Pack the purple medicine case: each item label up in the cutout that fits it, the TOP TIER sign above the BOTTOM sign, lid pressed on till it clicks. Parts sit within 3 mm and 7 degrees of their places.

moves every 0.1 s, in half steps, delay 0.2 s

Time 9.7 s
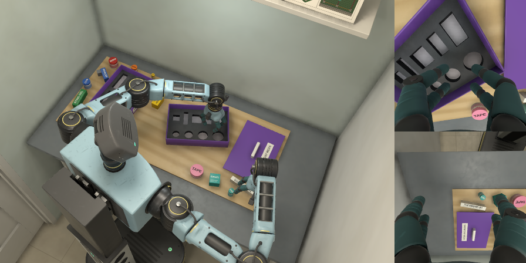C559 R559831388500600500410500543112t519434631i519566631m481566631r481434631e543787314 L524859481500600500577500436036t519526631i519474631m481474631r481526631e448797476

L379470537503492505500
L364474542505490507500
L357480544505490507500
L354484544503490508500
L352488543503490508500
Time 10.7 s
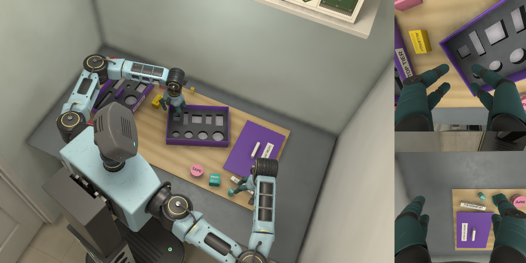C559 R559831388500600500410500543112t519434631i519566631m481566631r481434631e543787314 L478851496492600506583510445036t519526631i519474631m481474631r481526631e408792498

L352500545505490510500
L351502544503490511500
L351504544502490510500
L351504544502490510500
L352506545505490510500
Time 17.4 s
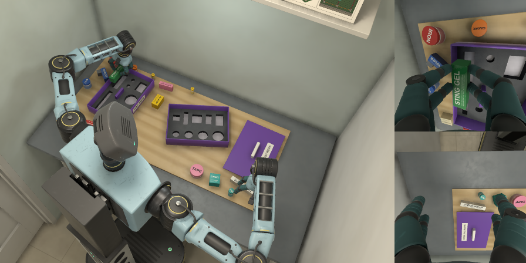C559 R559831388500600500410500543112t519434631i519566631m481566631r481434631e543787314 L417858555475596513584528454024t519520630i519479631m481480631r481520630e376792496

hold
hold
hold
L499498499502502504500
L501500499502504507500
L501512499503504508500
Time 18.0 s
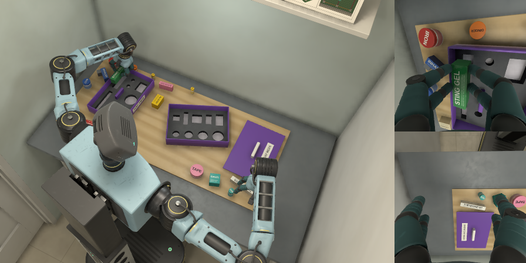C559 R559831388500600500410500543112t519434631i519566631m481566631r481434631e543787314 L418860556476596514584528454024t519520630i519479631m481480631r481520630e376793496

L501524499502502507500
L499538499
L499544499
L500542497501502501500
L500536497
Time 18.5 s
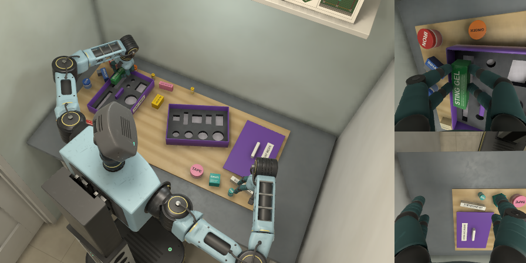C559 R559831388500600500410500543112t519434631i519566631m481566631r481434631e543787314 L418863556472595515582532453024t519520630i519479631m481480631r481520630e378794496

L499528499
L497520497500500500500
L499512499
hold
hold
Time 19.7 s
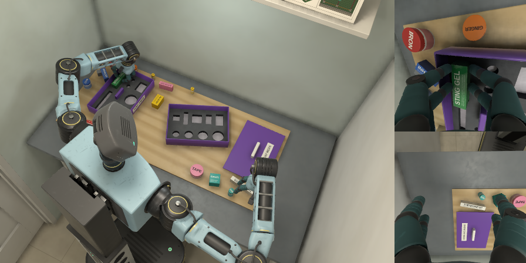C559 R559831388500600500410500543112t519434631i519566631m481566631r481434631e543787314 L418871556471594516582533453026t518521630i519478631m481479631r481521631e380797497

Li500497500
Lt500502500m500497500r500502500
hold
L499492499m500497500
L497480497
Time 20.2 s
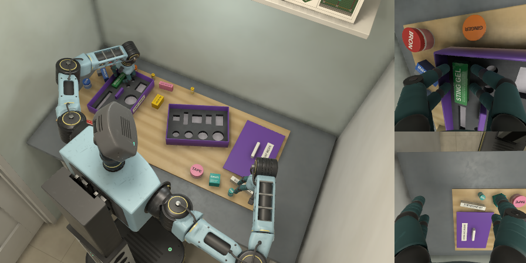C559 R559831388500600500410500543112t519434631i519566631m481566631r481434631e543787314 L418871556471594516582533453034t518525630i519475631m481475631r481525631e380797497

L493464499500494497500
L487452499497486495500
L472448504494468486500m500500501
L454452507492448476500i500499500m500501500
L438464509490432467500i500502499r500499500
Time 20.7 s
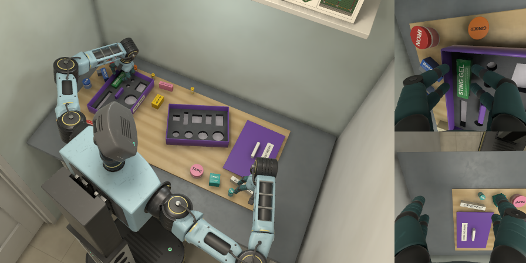C559 R559831388500600500410500543112t519434631i519566631m481566631r481434631e543787314 L417865556472595514584531456035t518525630i519475631m481473631r481526631e379795496

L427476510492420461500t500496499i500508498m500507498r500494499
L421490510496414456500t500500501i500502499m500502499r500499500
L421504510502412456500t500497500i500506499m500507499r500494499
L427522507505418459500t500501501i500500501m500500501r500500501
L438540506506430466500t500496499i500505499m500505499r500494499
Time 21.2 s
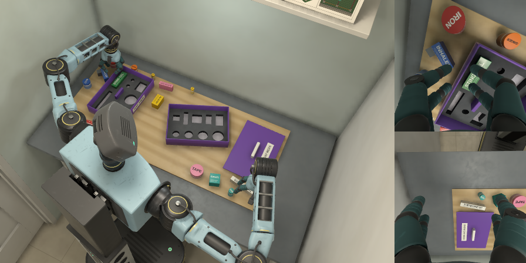C559 R559831388500600500410500543112t519434631i519566631m481566631r481434631e543787314 L407860557489599501599511493029t518524630i519479630m481477630r481523630e371793494

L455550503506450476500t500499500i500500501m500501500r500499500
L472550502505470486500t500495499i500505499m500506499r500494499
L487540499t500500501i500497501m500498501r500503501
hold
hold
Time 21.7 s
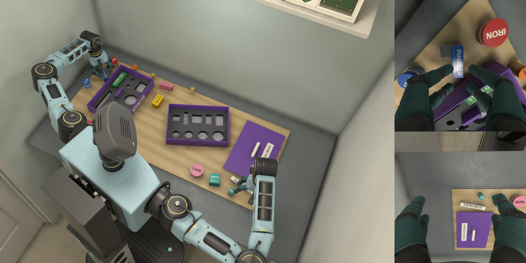C559 R559831388500600500410500543112t519434631i519566631m481566631r481434631e543787314 L396868559511599504592489537022t518520630i519482630m481482630r481518630e361794489

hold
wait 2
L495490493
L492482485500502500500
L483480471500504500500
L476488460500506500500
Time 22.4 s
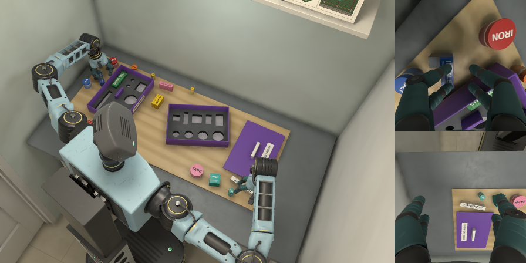C559 R559831388500600500410500543112t519434631i519566631m481566631r481434631e543787314 L395870559511599505592488538027t518522631i519479631m481478631r481522631e360795488

L478502464
L483516474500504500500
L491516486
hold
hold
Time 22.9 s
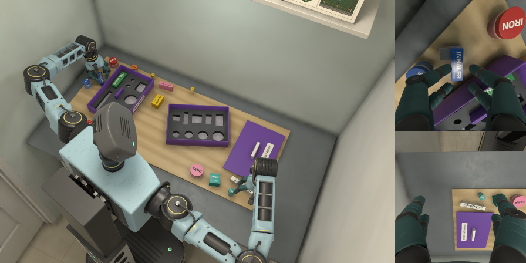C559 R558831388500600500410500543112t519434631i519566631m481566631r481434631e543787314 L392869553511599505593488536027t518522631i519479631m481478631r481522631e355793484

hold
hold
L500506497
L500514497
L500520497
L500522497
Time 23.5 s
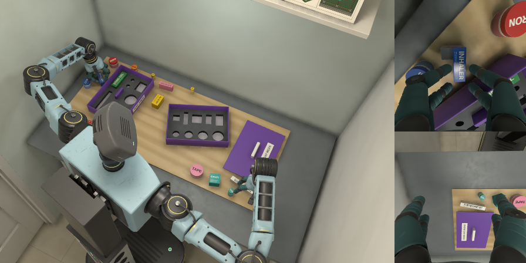C559 R559831388500600500410500543112t519434631i519566631m481566631r481434631e543787314 L392871553511599504593488535027t518522631i519479631m481478631r481522631e354793484

L500518497
L500514497t500495500i500504500m500504500r500495500
hold
Li500504500m500504500
Lt500497499i500503499m500504499r500497499
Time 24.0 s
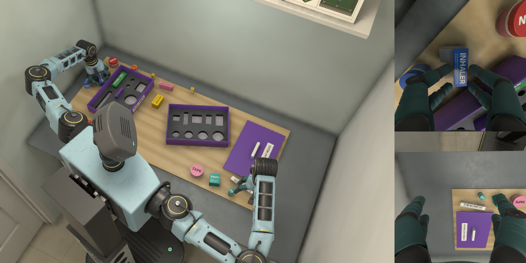C559 R559831388500600500410500543112t519434631i519566631m481566631r481434631e543787314 L392875552511599504593488535026t518521631i519479631m481479631r481521631e355794485

Lt500494497i500508497m500508497r500492497
Lt500491496i500513495m500513495r500488495
L499498499t500492497m500512496
L499486499i500512496r500489496
L500466497500498500500
L505434491500490500500t500493498
L510406482500476500500
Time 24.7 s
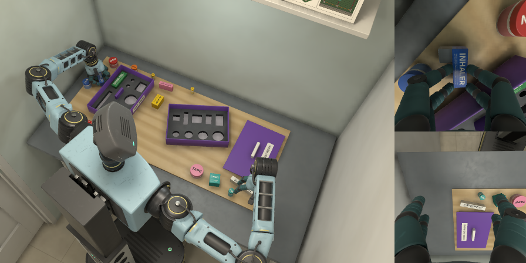C559 R559831388500600500410500543112t519434631i519566631m481566631r481434631e543787314 L392875552511599504593488535019t518517630i519482630m481482630r481517630e355794485

L519390466500452500500
L528390450500430500500
L536406438500412500500
L541426432497402500500
L544450429497396500500
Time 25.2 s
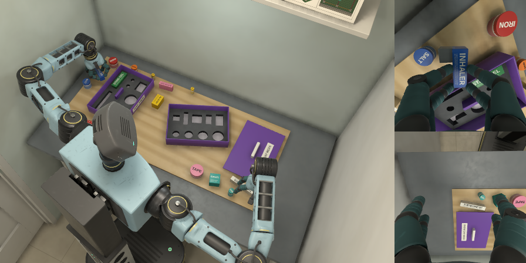C559 R559831388500600500410500543112t519434631i519566631m481566631r481434631e543787314 L394859549510599507584488553019t518517631i519482630m481482630r481517630e350790480

L545466428497394500500
L547478426499392499500
L547488426499394499500
L547496426499394499500
L545502428497394500500
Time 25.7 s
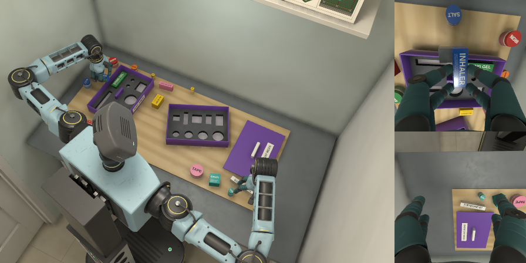C559 R559831388500600500410500543112t519434631i519566631m481566631r481434631e543787314 L402848536503599511532488594019t518517631i519482630m481482630r481517630e346788476

L545510428497392500500
L545516428497392500500
L545522428499394499500
L544528429499396499500
L540534434499404499500
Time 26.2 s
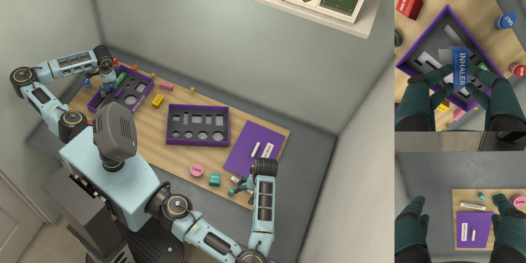C559 R559831388500600500410500543112t519434631i519566631m481566631r481434631e543787314 L410849523496599511469489594019t518517631i519482630m481482630r481517630e347788478

L535540443499416499500
L522542460500440500500
L513540477500464500500
L505528488
hold
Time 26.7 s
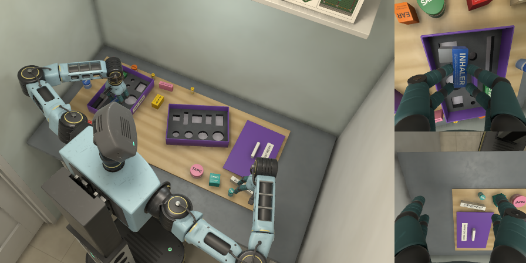C559 R559831388500600500410500543112t519434631i519566631m481566631r481434631e543787314 L418855511491599506418489557019t518517631i519482630m481482630r481517630e352791482

hold
hold
L499500499
hold
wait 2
L497512500499500499500
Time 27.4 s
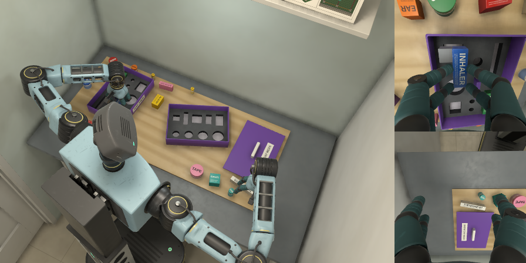C559 R559831388500600500410500543112t519434631i519566631m481566631r481434631e543787314 L419859509490599505413489547019t518517631i519482630m481482630r481517630e353792483

L497526500498500496500
L497540500
L497546500
L497542500
L497536500
L499528499
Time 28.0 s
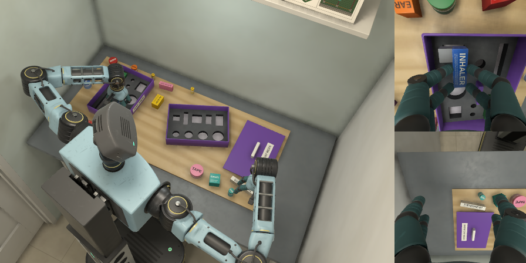C559 R559831388500600500410500543112t519434631i519566631m481566631r481434631e543787314 L419865509492600504413491548019t518517631i519482630m481482630r481517630e353793483

L499524499
L499522499
L499518499
hold
L500506497
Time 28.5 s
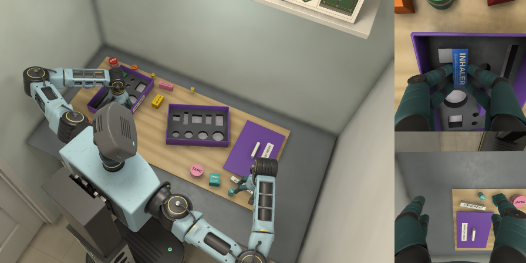C559 R559831388500600500410500543112t519434631i519566631m481566631r481434631e543787314 L419871509492600504413491548019t518517631i519482630m481482630r481517630e354794484

hold
hold
hold
Lt500495499i500509497m500509497r500492498
Lt500498499i500503499m500503499r500497499
Lt500501500i500499500m500499500r500501500
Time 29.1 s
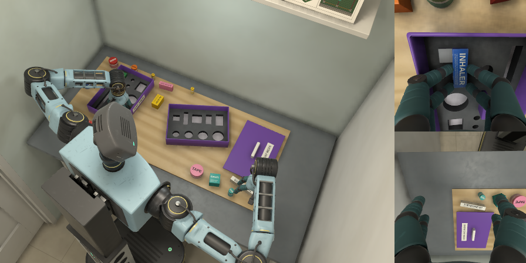C559 R559831388500600500410500543112t519434631i519566631m481566631r481434631e543787314 L419872509492600504413491548019t518517631i519482630m481482630r481517630e354795484

Lt500503500i500497500m500497500r500503500
Lt500503500i500496500m500496500r500503500
hold
Lt500502500r500502500
Lt500502500r500502500
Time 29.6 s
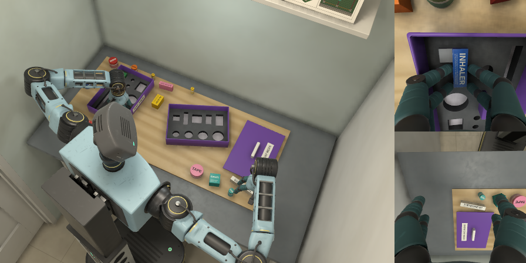C559 R559831388500600500410500543112t519434631i519566631m481566631r481434631e543787314 L419872509492600504413491548025t518520631i519479630m481479631r481520631e354795484

L500498500t500502500m500499500
L500486500
L496470499500504500500i500499500r500501500
L474450496497516497500
L450438490496534496500
L416438487494558492500
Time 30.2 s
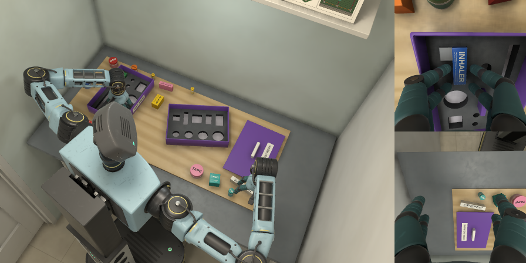C559 R559831388500600500410500543112t519434631i519566631m481566631r481434631e543787314 L419870509492600504413491548030t518523631i519477630m481477631r481523631e354794484

L390444482491578489500t500507500i500493500m500493500r500507500
L370456478487592488500t500511500i500490500m500489500r500511500
L360468477485598490500e432444384
L357480477483602493500
L357492477481604494500
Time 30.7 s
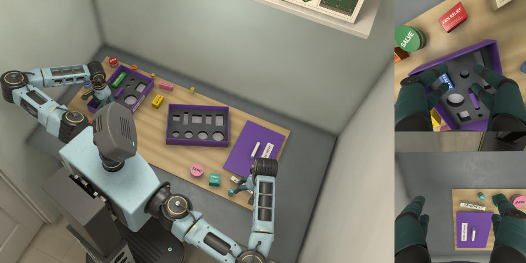C559 R559831388500600500410500543112t519434631i519566631m481566631r481434631e543787314 L401859506499600500441499581044t518531631i519470631m481470631r481530631e341784470

L357504477481604497500
L363518477480602498500
L375540478483592501500e491488468
L394556481485578502500
L428562487490554502500
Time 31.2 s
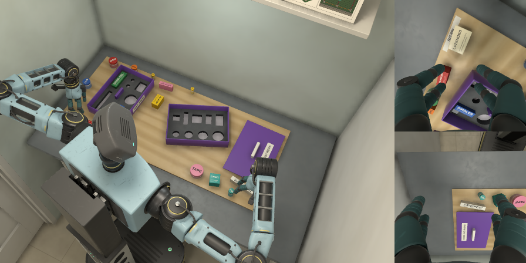C559 R559831388500600500410500543112t519434631i519566631m481566631r481434631e543787314 L374859502499599488506512599051t518534631i519467630m481466631r481534631e333776452

L457556491495532503500
L481538497
hold
hold
hold
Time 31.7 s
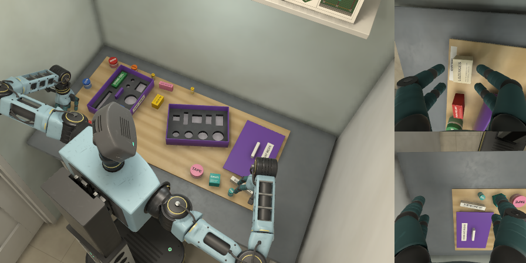C559 R559831388500600500410500543112t519434631i519566631m481566631r481434631e543787314 L362870500494598483534518592051t518534631i519467630m481466631r481534631e333776452

hold
L498508496
L500518494501502499500
L500526494
L500528497
L500524497
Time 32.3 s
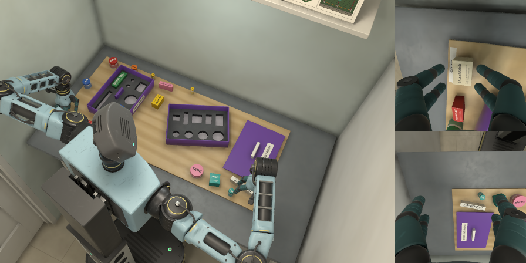C559 R559831388500600500410500543112t519434631i519566631m481566631r481434631e543787314 L362871500493598484535518592051t518534631i519467630m481466631r481534631e333776453

L499518499t500495500i500504500m500505500r500495500
L499512499
Lt500495500i500504500
Lt500495500i500504500m500504500r500495500
Lt500495500i500504500m500504500r500495500
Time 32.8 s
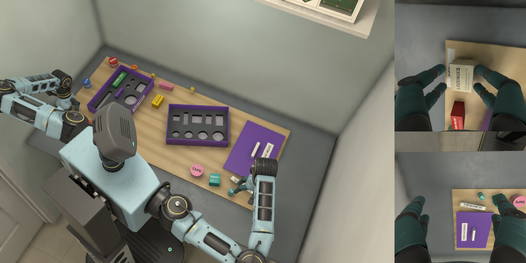C559 R559831388500600500410500543112t519434631i519566631m481566631r481434631e543787314 L362876500494599484535517592046t518531631i519469631m481469631r481531631e334777455

Li500504500m500504500
Lt500499500i500502500m500502500r500498500
Lt500496499i500507499m500506499r500494499
Lt500493498i500512497m500511497r500488497
Lt500492498i500513497m500513497r500487497
L500496497m500512497
L500484497
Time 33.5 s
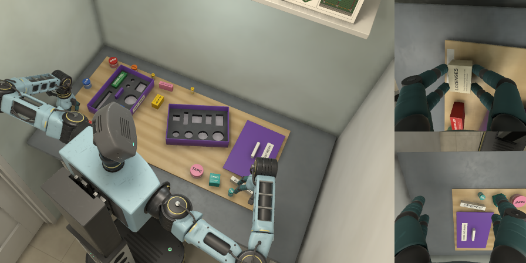C559 R559831388500600500410500543112t519434631i519566631m481566631r481434631e543787314 L362876500494599484535517592036t518525631i519473631m481474631r481526631e334777455

L503466500500498500500
L515436508500492500500e495494482
L534412516500482500500e495498485
L558402531500470500500
L582406543500456500500
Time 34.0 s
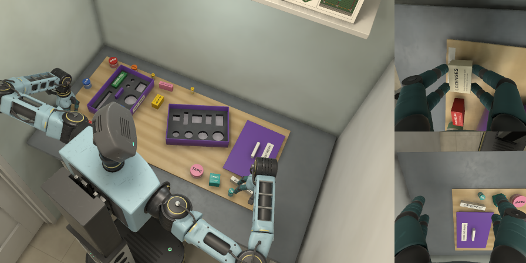C559 R559831388500600500410500543112t519434631i519566631m481566631r481434631e543787314 L363872500494599484534517592035t518525631i519474631m481474630r481525631e333776453

L599420554500446500500
L611432561500440500500
L620446567501436499500
L624456568501434499500
L627464568501432499500
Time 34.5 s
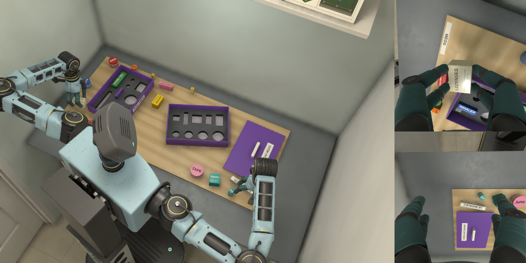C559 R559831388500600500410500543112t519434631i519566631m481566631r481434631e543787314 L378855508498599484507517598035t518525631i519474631m481474630r481525631e335779459

L627472568501432499500
L629480566501432499500
L629486566501430499500
L630494567503430500500
L629500569503430500500e596540575
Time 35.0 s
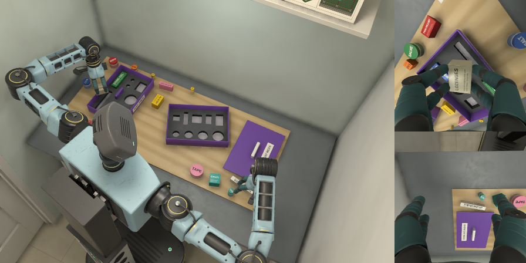C559 R559831388500600500410500543112t519434631i519566631m481566631r481434631e543787314 L402848522505599485464516592035t518525631i519474631m481474630r481525631e346787476

L629512569503432500500e603536568
L626524566503434500500e607530560
L611542559503440500500
L592556547503450500500
L560558532503466500500
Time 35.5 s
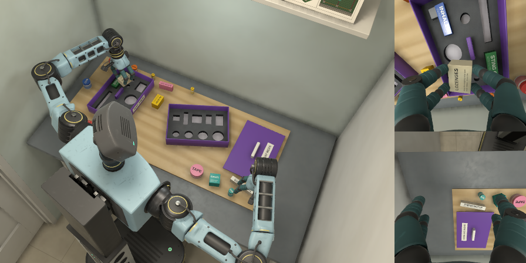C559 R559831388500600500410500543112t519434631i519566631m481566631r481434631e543786314 L425848535511599489430516569035t518525631i519474631m481474630r481525631e364795491

L532554518503480500500
L512538508
L501522501
hold
hold
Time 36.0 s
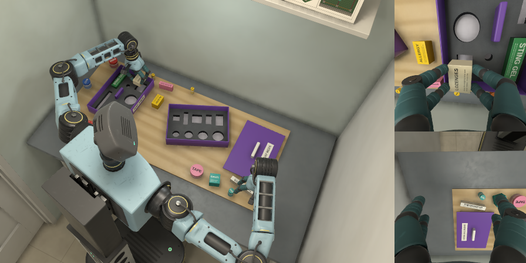C559 R559831388500600500410500543112t519434631i519566631m481566631r481434631e543786314 L440859542513599492413515548035t518525631i519474631m481474630r481525631e376800495

hold
hold
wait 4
L497512500
L497524500
L497538500
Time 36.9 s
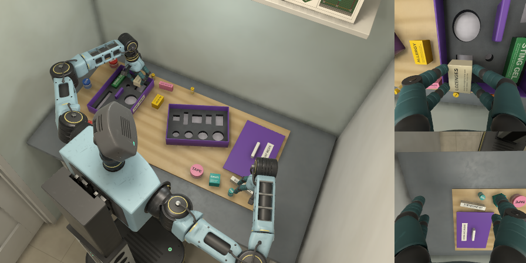C559 R559831388500600500410500543112t519434631i519566631m481566631r481434631e543787314 L440860543513599493413515547035t518525631i519474631m481474630r481525631e376800495

L499544499
L499542499
L499536499
L499530499
L499526499
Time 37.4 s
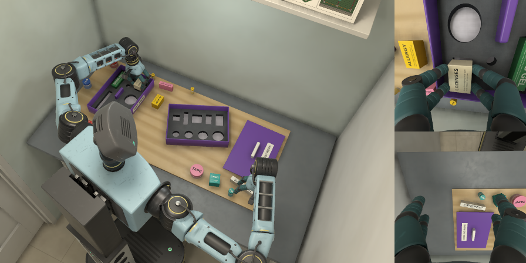C559 R559831388500600500410500543112t519434631i519566631m481566631r481434631e543787314 L440868543513599493413515547035t518525631i519474631m481474630r481525631e377802495

L499518499
hold
hold
hold
hold
